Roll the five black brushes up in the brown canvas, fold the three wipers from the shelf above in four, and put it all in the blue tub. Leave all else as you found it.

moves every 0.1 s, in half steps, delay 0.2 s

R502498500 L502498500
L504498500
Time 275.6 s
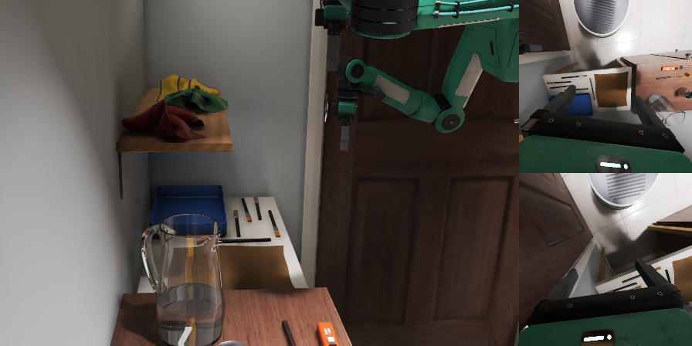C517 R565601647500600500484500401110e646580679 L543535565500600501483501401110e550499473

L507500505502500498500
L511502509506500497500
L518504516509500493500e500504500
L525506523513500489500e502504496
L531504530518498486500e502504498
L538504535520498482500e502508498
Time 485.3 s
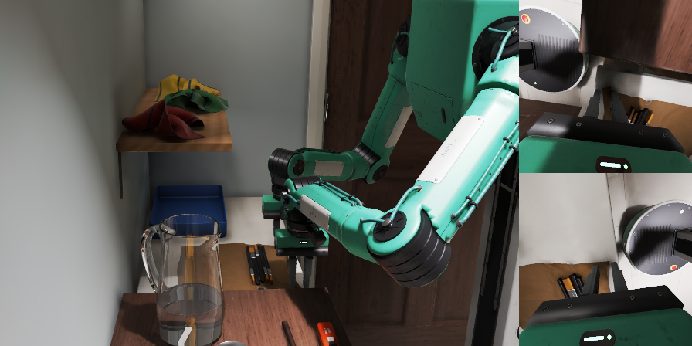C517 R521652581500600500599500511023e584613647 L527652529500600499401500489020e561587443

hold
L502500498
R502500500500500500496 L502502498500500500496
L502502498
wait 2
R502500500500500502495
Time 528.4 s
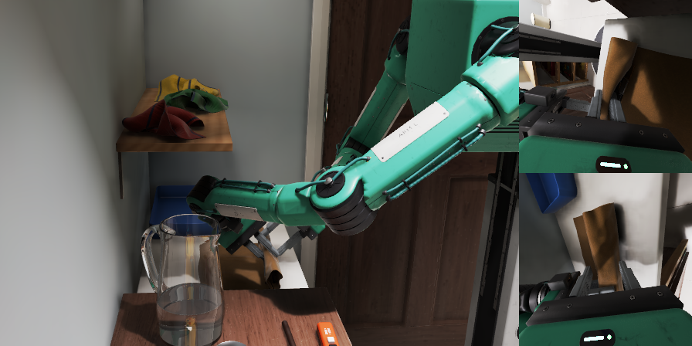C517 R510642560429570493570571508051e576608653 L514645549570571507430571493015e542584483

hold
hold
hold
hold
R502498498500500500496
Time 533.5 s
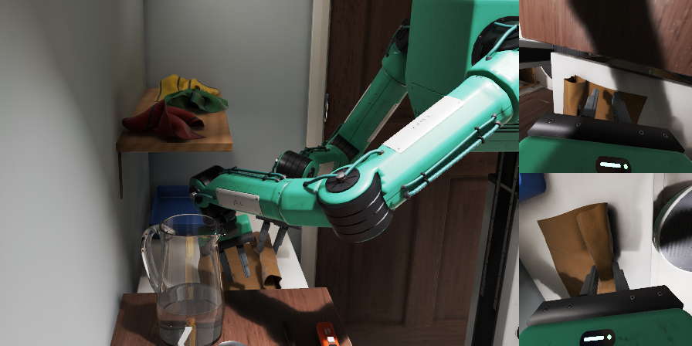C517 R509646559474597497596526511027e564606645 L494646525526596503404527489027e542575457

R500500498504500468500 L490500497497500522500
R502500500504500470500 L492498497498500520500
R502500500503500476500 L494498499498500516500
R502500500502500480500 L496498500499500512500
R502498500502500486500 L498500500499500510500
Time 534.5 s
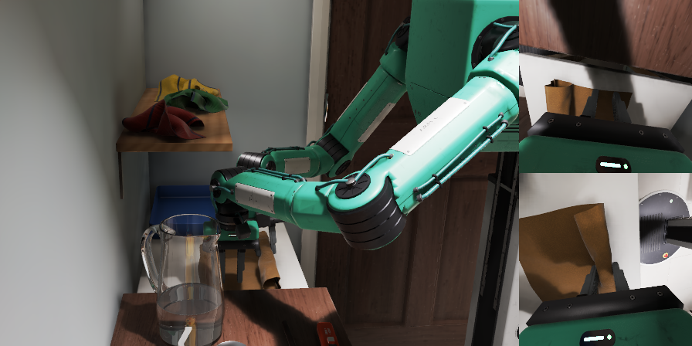C517 R509648559513599502599487511027e555604634 L490647524500600500401500489027e545575450

R500500500500500498500
R500502500500502496500
R500504500500502496500
R502506500500500496500
R502506500499500494500
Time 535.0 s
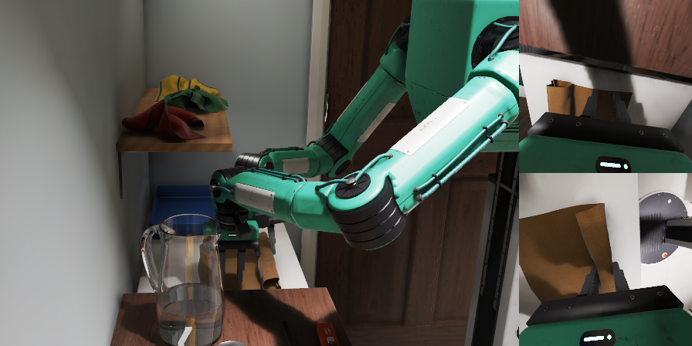C517 R509648559515599502598485510027e555604634 L490647524500600500401500489027e545575450

R502506502499500494500
R500506502500500496500
R500508500500500496500
R502506500500500496500
R502496500500500502500
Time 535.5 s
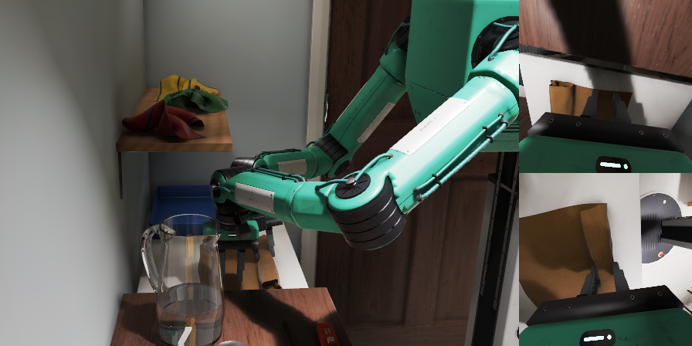C517 R509650560520598502598480510027e554604633 L490647524500600500401500489027e545575450

hold
hold
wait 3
R502498500500500500496
hold
R502498500500500500505
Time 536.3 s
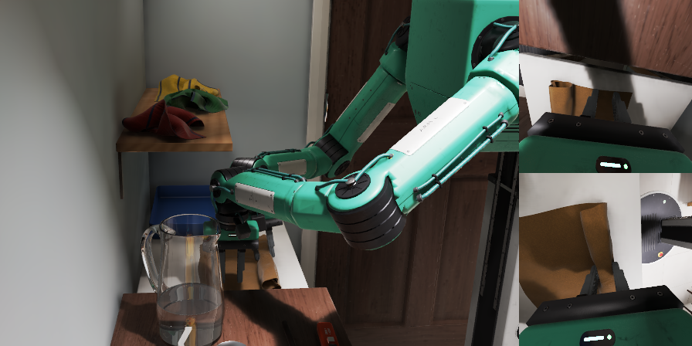C517 R509650559519598502598481510027e554604633 L490647524500600500401500489027e545575450

hold
R504498500500500500510
R502496500500500502508
hold
R502498500500500500500
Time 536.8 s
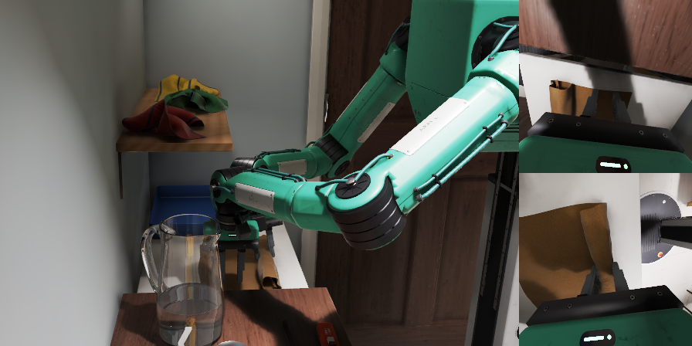C517 R509650559520598502598480510033e554604633 L490647524500600500401500489027e545575450

R502498500500500500510
R500496500
R500492500500500504500
R500486502499500506500
R498482504499500508500
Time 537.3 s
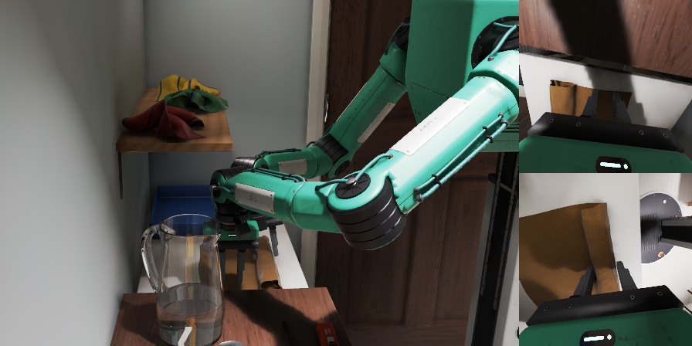C517 R509650559519598502598481510044e554604633 L490647524500600500401500489027e545575450

R493480505499500510500 L500498500
R487480511501500512496 L498498502
R476482519501500512500 L496498504
R463486526499500512496 L492500503
R450490530499500512500 L488500503
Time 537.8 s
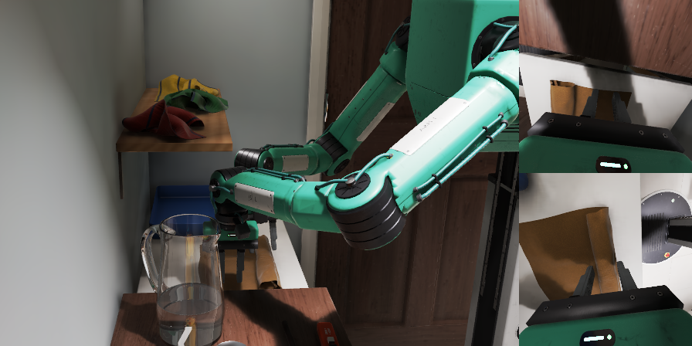C517 R507645561511599502599489510040e554604636 L490647524500600500401500489027e545575450

R441498535499500510496 L483502504
R433506538499500506500 L481502506
R431512540500500504496 L479504506
R433514536500500504500 L477506505
R442516531 L479508504
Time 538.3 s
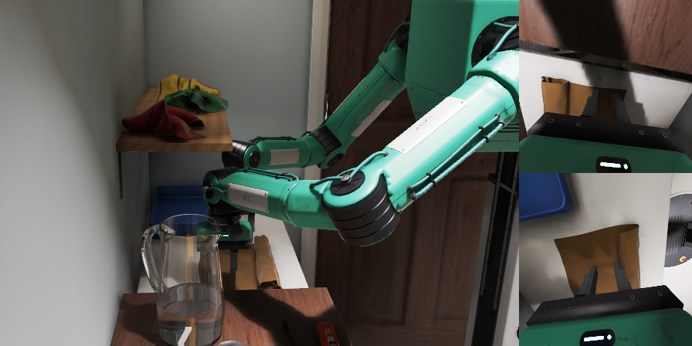C517 R492645570502600501599498511032e550599641 L485648525500600500401500489027e543575454

R449516524 L481510504
R462518518 L486510502
R473514511 L490508501
R483510508 L492506501
R491506505 L496504500
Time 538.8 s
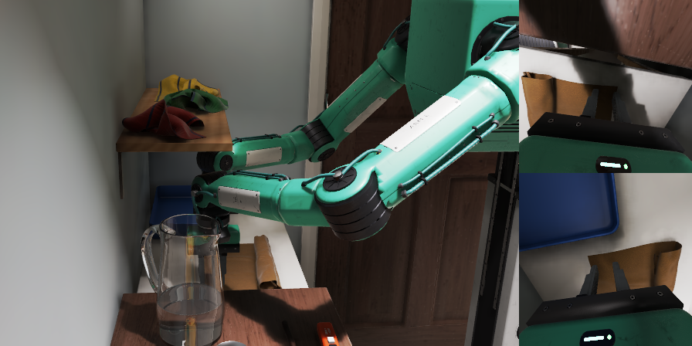C517 R476650577500600501599499511028e545595641 L480651526501600500401501489027e541575459

R496504502
hold
hold
hold
R504500500 L502500500
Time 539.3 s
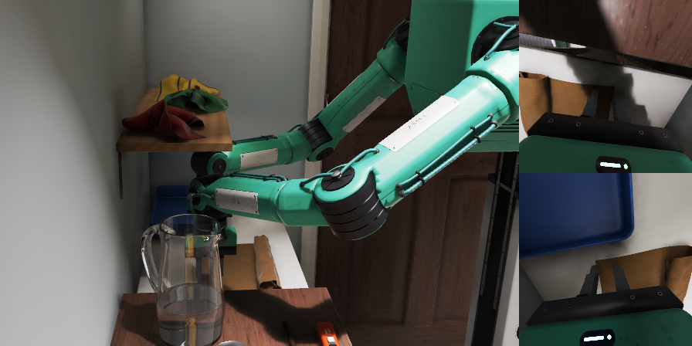C517 R473652579500600501599500511028e544595640 L478652526500600500401500489027e541576460

R506500501 L504502500
R506502501 L506502499
R506502501 L506502499
hold
L504498500
hold
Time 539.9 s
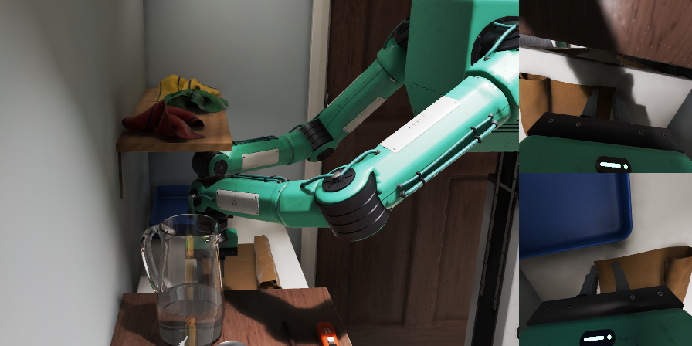C517 R474653579500600501599500511028e545595640 L479653526500600500401500489027e541576460

hold
hold
R502500498 L502500500
R502502498 L502502500
R504504500 L502504500
R502504500 L502504498
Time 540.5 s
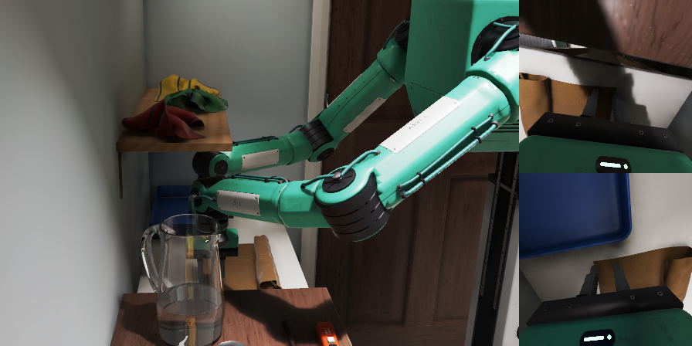C517 R474653579500600501599500511028e545595640 L479653526500600500401500489027e542576460

R502504500500500500497 L502504498500500500497
R502506500500500500496 L500504498500500500496
R502504500500500500497
hold
hold
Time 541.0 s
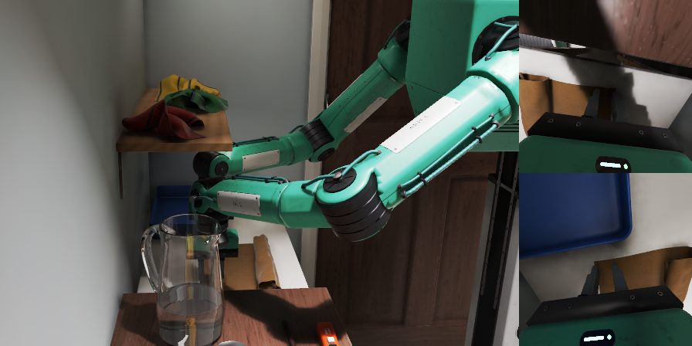C517 R474653579500600500599500511024e545595640 L479653526500600500401500489023e542576460

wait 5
L502502498
hold
L502504498
R502502500
hold
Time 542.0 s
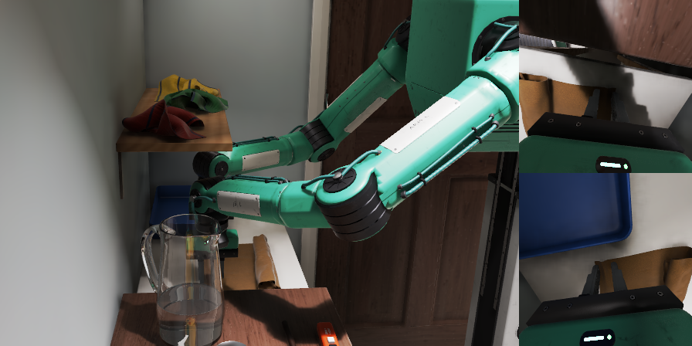C517 R474653578500600500599500511022e545595640 L479653526500600500401500489023e542576460

hold
R502504500
hold
hold
hold
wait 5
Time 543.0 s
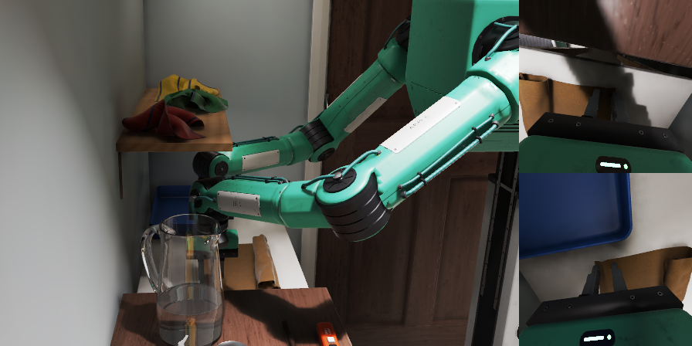C517 R474653578500600500599500511022e545595640 L479653526500600500401500489023e542576460

R502502500
hold
R502504500
hold
L502502498
hold
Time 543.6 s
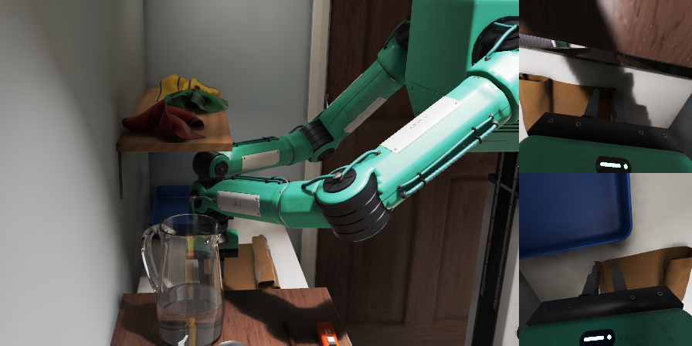C517 R474653578500600500599500511022e545595640 L479653526500600500401500489023e542576460

L502504498
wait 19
R502502500500500500497 L502504498500500500496
hold
R502504500
hold
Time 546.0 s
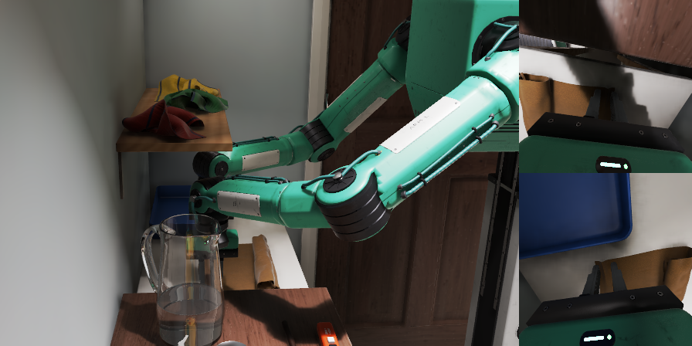C517 R474653578500600500599500511019e545595640 L479653526500600500401500489019e542576460

hold
R504504500500500500497
R504504500500500500509
hold
R502504500500500500497 L502504498500500500496
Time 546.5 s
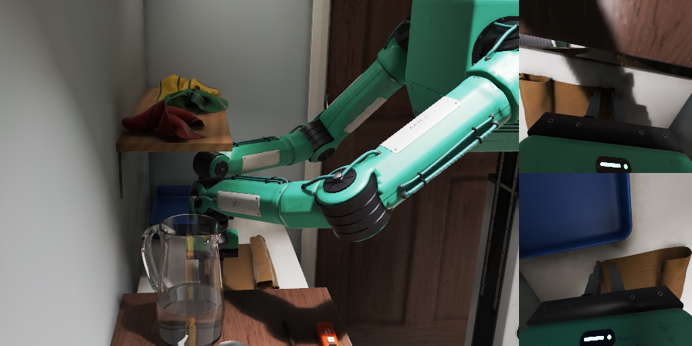C517 R474653578500600500599500511017e545596640 L479653526500600500401500489019e542576460

hold
hold
hold
R502504500500500500496 L502504498500498500496
hold
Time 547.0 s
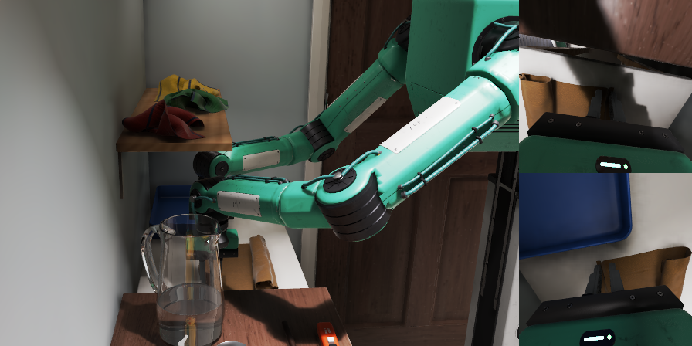C517 R474653578499600500599500511015e545596640 L479653526500600500401500490015e542576460

R502504500500500500497 L502504498500500500497
hold
R502504502500500500497 L502504498500500500497
hold
hold
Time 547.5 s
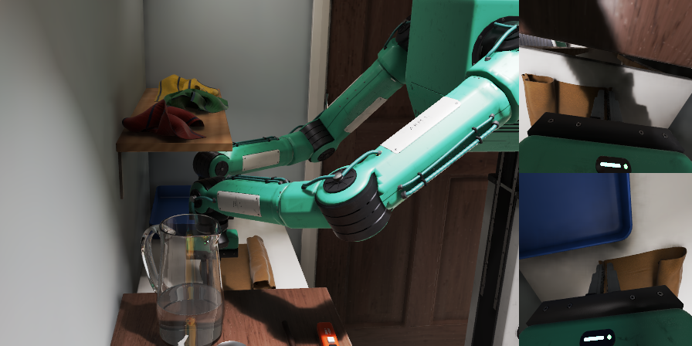C517 R474653578499600500599501511002e545596640 L479653526500600500401500489002e542576460

hold
R504504500500500500497
hold
hold
R502504502502500500505
hold
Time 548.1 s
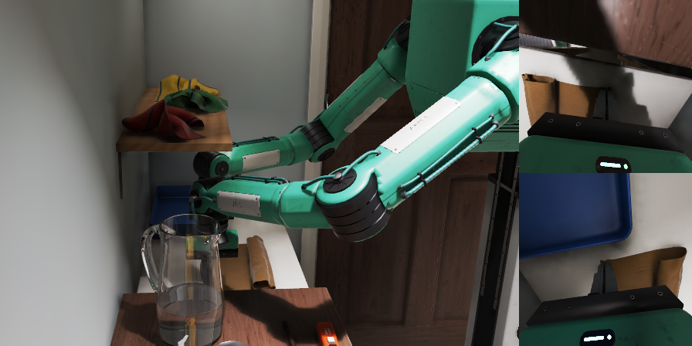C517 R474653578499600500599501511002e545596640 L479653526500600500401500489002e542576460

R504504502500500498500
hold
hold
hold
R504496500500500502500 L504498498498500502500
R506488503 L508490499498500504500
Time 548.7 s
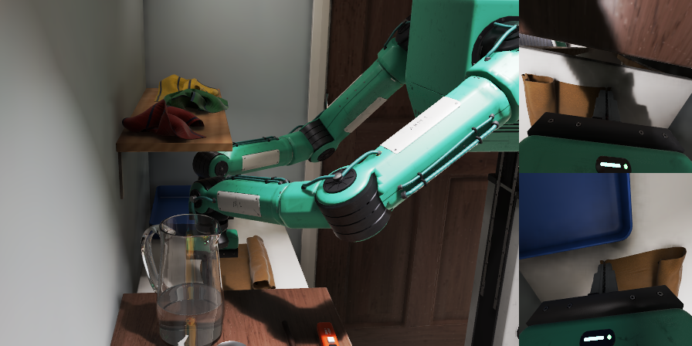C517 R474653578500600500599500511002e545596640 L479653526500600500401500489002e542576460

R510476503499500506500 L512478499499500508500
R516468500501500510500 L516468500499500510500
R522462501500500514500 L524462503498500514500
R526458503498500518500 L530458502498500518500
R532460504498500520500 L534460504498500520500
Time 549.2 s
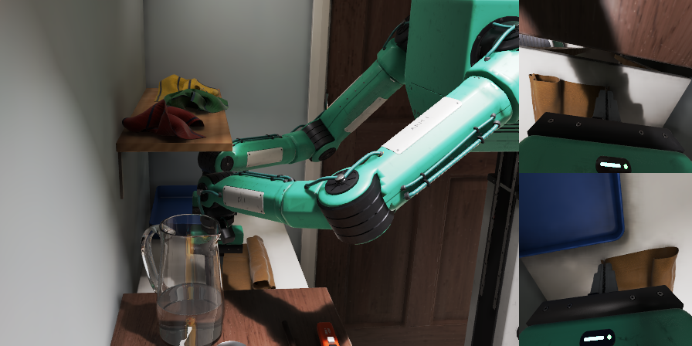C517 R476649579495600500599505511002e547596643 L481649526495600499401495489002e543576456

R536462504498500520500 L538464504498500520500
R542470503498500518500 L542470503498500518500
R546476503498500516500 L546476505498500516500
R548480506499500512500 L548482506499500512500
R548486506501500510500 L550486506499500508500
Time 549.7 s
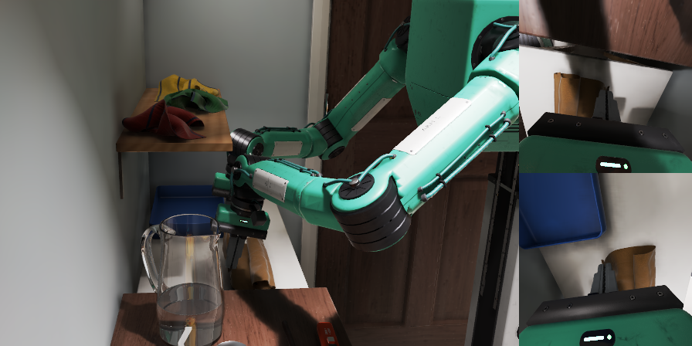C517 R485639580478597498597522510002e555597654 L490639527477597497403477489002e547575447

R550494504 L550494506499500506500
R550502504500500504500 L550502504
R548510506 L548510504500500502500e511508493
R544518505500500502500 L546518505500500502500
R542526505 L542526505500502502500
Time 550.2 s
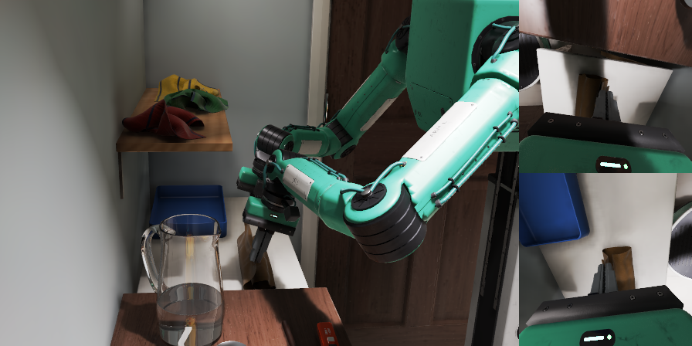C517 R498636581469595497595531510002e564598661 L503637529470595496405470490002e552577443

R540530503500500502500 L540530503500502502500
R532528502500500504500 L532530502500500504500
R524526503500500504500 L524526503
R518522502 L518520502500500502500
R512514501500500502500 L512514501500500502500
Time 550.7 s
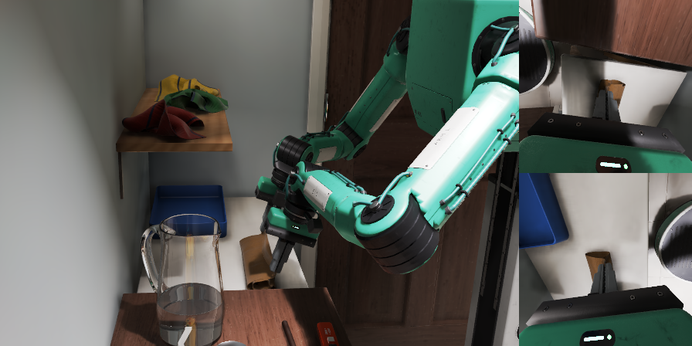C517 R508643582467594497594533510002e572600665 L514644530467594496406467490002e556582442

R506506501
R504502500 L504502500
hold
hold
hold
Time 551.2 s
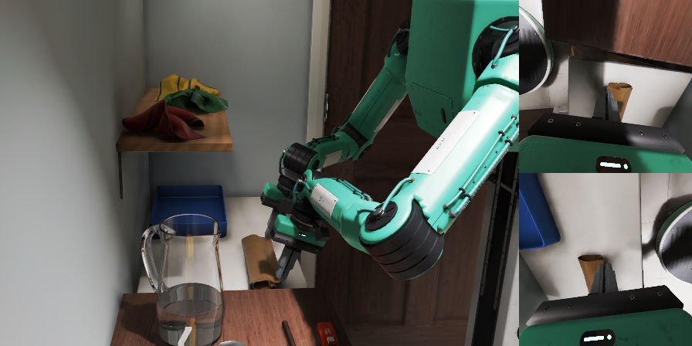C517 R511647583466594496593534510002e575601666 L517647530466594496407466490002e557584442

R504500498500500502500 L504502498500500502500
R506506499500500504500 L508506499500500504500
R510512501499500506500 L510512499499500506500
R510514501499498506500 L510514501499500506500
R508514501 L508512501
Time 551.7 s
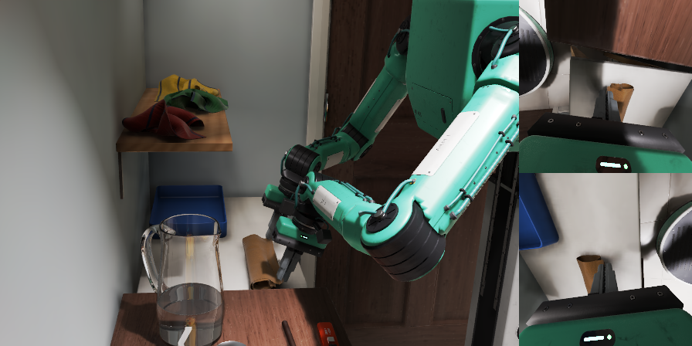C517 R512648583464593496593536510002e576601666 L518648530464593496407464490002e558584442

R506510501 L506510501
R504504500 L502506498
R502500498
hold
hold
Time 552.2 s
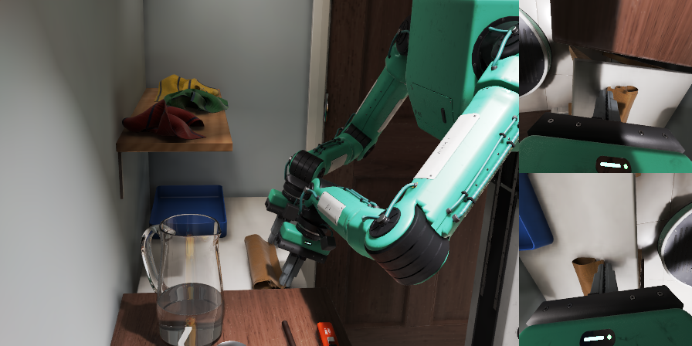C517 R513651583463593496592538510002e578601667 L519651530463593496408462490002e560586443

R502498500502500500510 L502498500500500500507
R502498500502502500515 L502496500500500500515
R502496500
R502494500500500500507 L504496500500500500507
R502494500 L504494500
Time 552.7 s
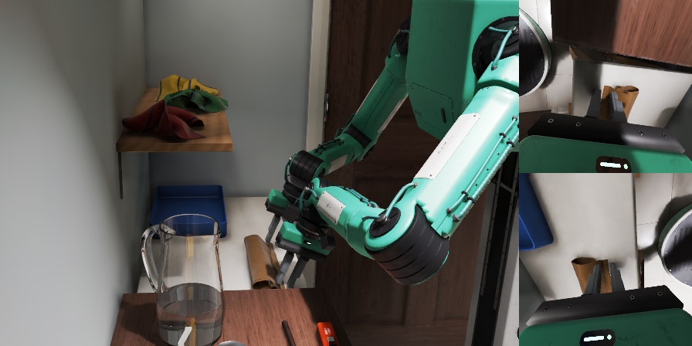C517 R513651583463593497592537510017e578601667 L519651530463593496408463490017e560586442

R502492500 L504492500
R506488501 L506486501
R508482499 L508482501
R510478499 L510478501
R510474501 L510474501
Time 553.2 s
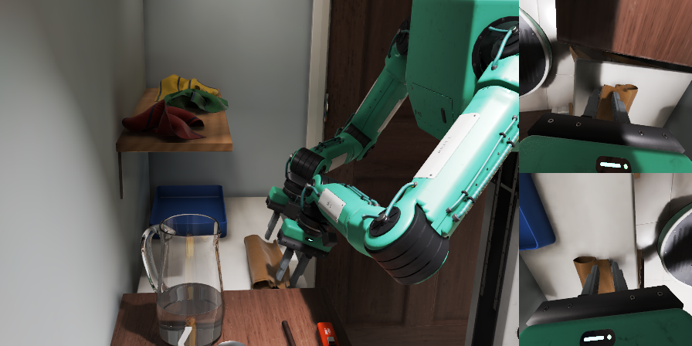C517 R514649583463593497592537510024e578601667 L520649530463593496408463490024e559585442

R510478501 L510476501
R508484501 L508484501
L504492500
R502496498
hold
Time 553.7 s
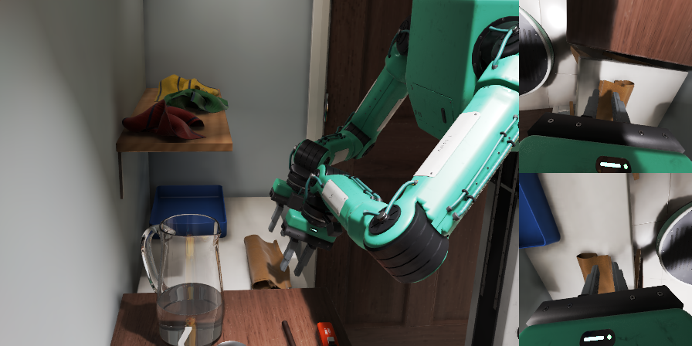C517 R516644583463593497592537510024e578600668 L522644531463593496408463490024e559585442

hold
R497496490500500496520 L509490495502500504500
R494492479501500492536 L515482490501500510500
R490490469501500488500 L522474484498500516500e508492483
R485490458500500482524 L526464483498500518500
R478490445501502476500 L531454479497500524500
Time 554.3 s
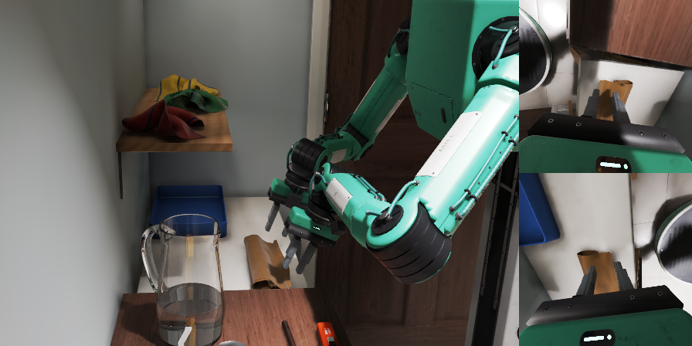C517 R515643581466594497593535510047e575601665 L523642530460591496409459490024e560584440

R475492437501502474505 L533448476497500528500
R475498435503500474500 L533444476497500528500
R479506439503500476500 L531442477497498526500
R482510448502500480500 L526448483498500520500
R487512460500500486500 L520458486498500516500e499490490
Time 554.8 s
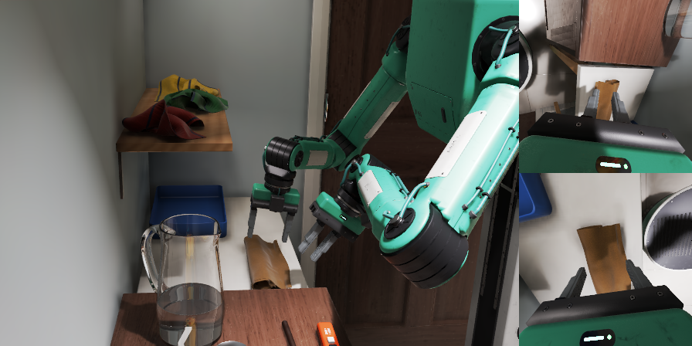C517 R509642566487599499599513510076e562604646 L531629524440580494421440491024e564583434

R491512471499500492500 L513466489499500512500
R494510483501500494500 L511476493499500508500
R497504492 L506486499
L504496500
hold
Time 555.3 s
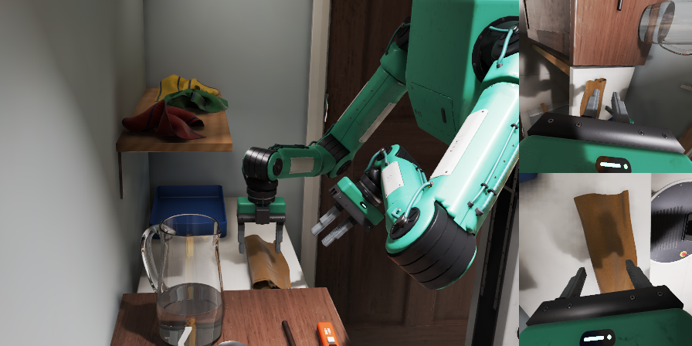C517 R505645556500600500599500510076e555605633 L535619520430571493430429492024e565581431

hold
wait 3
L500498502
hold
L502498502
hold
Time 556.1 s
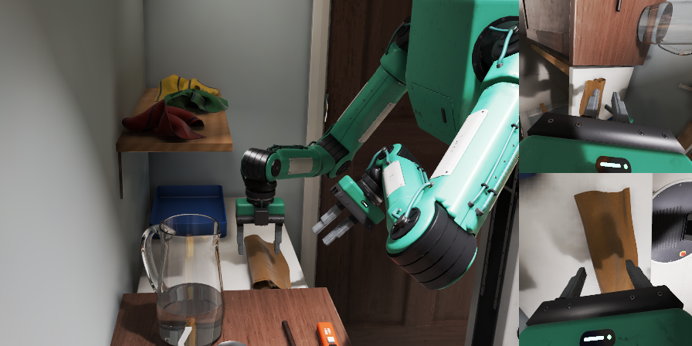C517 R505645555500600500599500510076e555604633 L535618520429570493430429492024e565581431

hold
Re516514484
Re541530463
R502500498e554538448
Re555536440
Re556532436 L502500500
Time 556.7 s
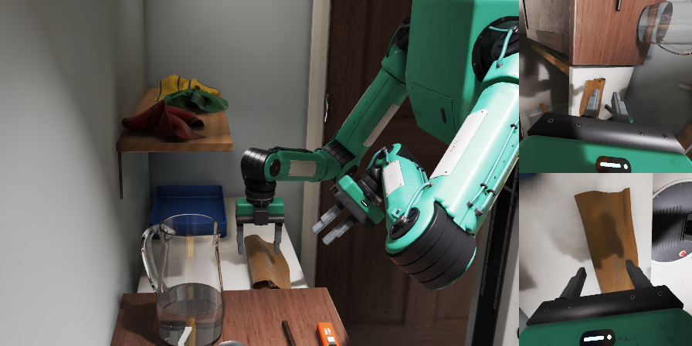C517 R505645555500600500599500510076e559608629 L535618520429571493430429492024e565581431

Re556526432
Re555520430
Re541512444
R502500502
hold
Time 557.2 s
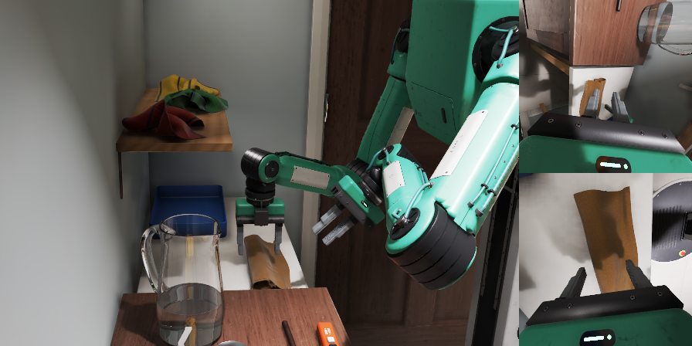C517 R505645555500600499600500510076e574616612 L536618520429570493430429492024e565581431

R502498502
hold
R502498500
R502502500
R500506500
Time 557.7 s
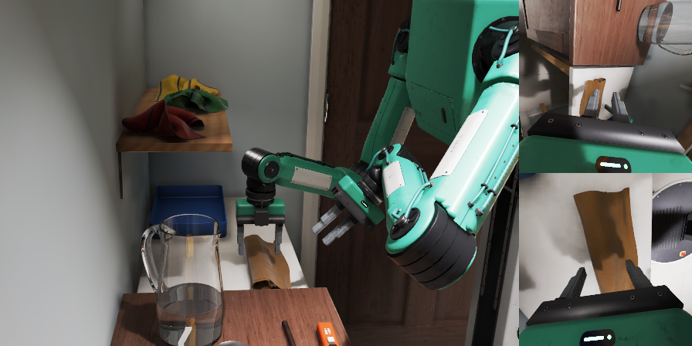C517 R505645555500600500600500510076e577616609 L536618520429571493430429492024e565581431

R500512502
R502518502
R502520500
R502520500
R502516502
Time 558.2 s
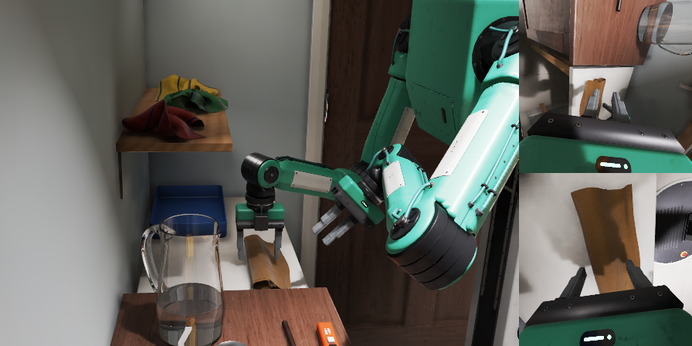C517 R505649555500600500600500510076e577617609 L536618520429571493430429492024e565581431

R500512502
hold
hold
hold
R502500500
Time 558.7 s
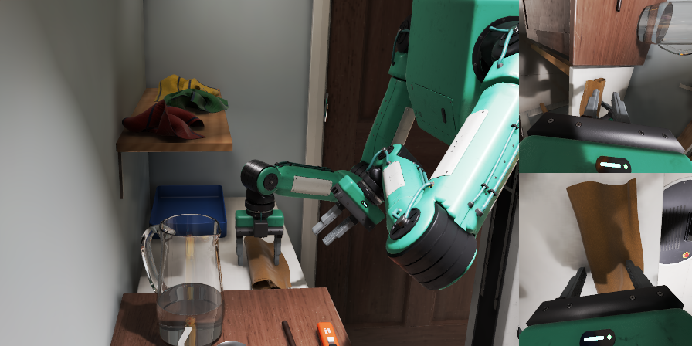C517 R504652555500600500599500510076e578617609 L536618520429570493430429492024e565581431

R502500500500500500496
hold
R502498502500500500496
hold
R502498502500500500496
hold
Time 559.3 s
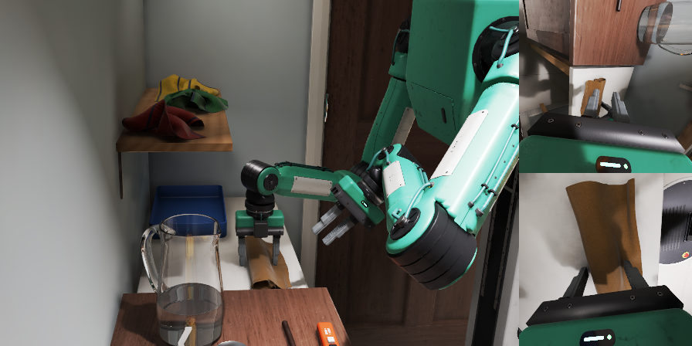C517 R505653555500600500599500510068e578617609 L536618520429570493430429492024e565581431

R502498500500500502496
hold
R502498502500500500496
R500498502
hold
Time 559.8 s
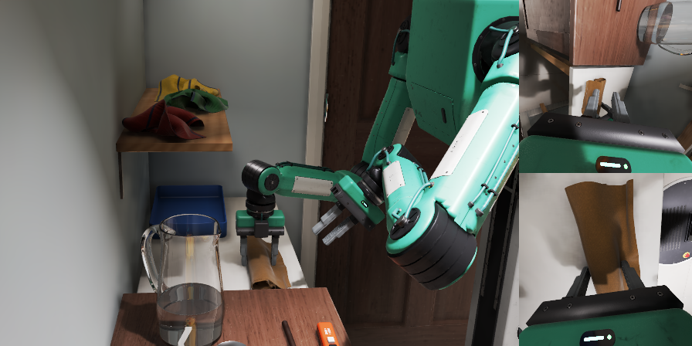C517 R505653555499600500599501510056e578617610 L536618520429570493430429492024e565581431

hold
R502498500498500500497
hold
R502500500500500500497
hold
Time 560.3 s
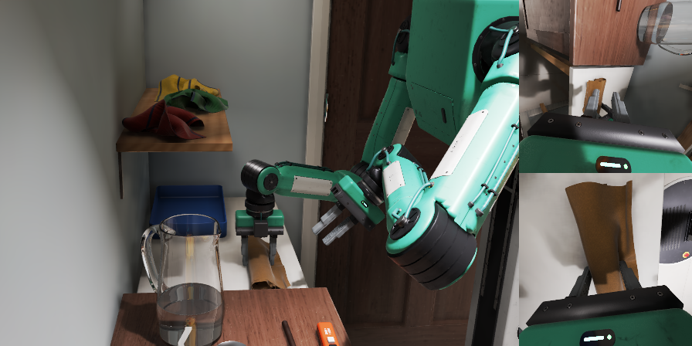C517 R504652555500600499599500510053e578617609 L536618520429570493430429492024e565581431

R502498502500500500497
hold
R502498502500500500497
hold
R502498500500500500497
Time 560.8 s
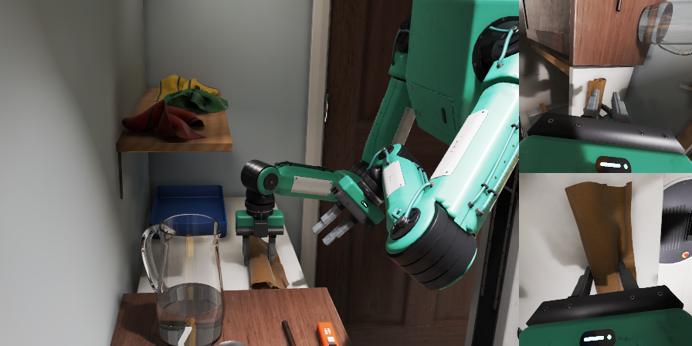C517 R505653555500600500599500510044e578617610 L536618520429570493430429492024e565581431

hold
R502498500500500502497
hold
R502500502500500500497
hold
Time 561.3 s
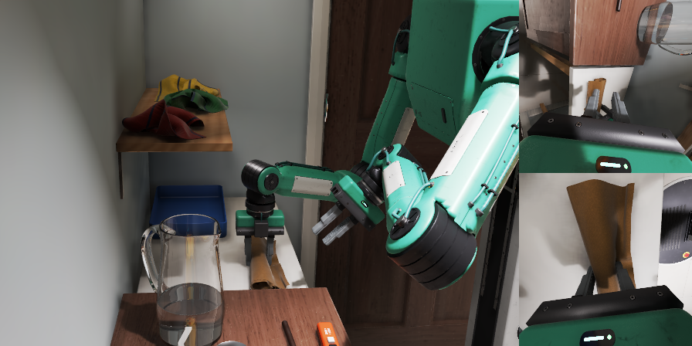C517 R505653555499600500599501510038e578617610 L536618520429571493430429492024e565581431

R500498502500500500497
hold
R502498500500500500497
hold
R502498500500500500497
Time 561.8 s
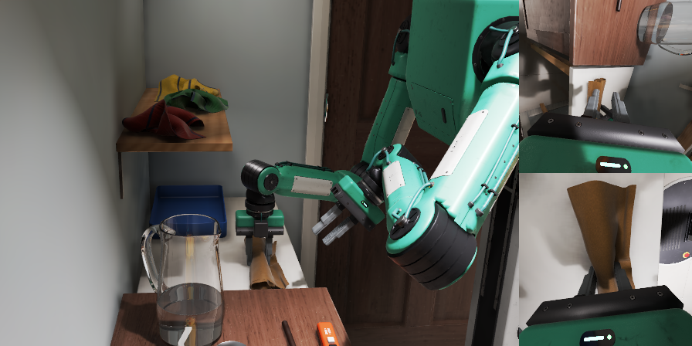C517 R504653555500600500599500510030e578617610 L536618520429571493430429492024e565581431

hold
R502500502500500500497
hold
hold
hold
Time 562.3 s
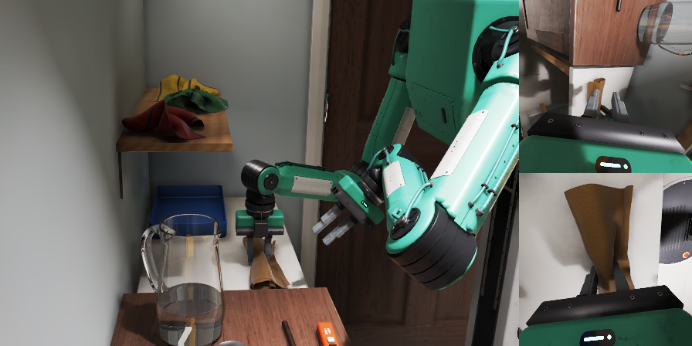C517 R505653555500600500600500510027e578617609 L536618520429570493430429492024e565581431

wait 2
R500496500500500502500
R500492500
R502488502500498504500
R502484502499498506500
R502480502499500508500e506502499
R500474502499500510500
